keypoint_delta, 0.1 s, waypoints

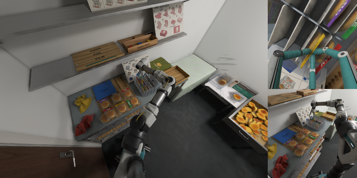R 94 919 769, -4 100 7, -88 0 -48, 3, tips 0 -9 199, 6 4 198, -6 4 198. Base. Head -68 56. Camera 1053, 0 84 55, 100 0 0

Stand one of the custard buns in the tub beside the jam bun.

R500499500497500498505500502t500501500i499499499m501499499 B500500500 E501500
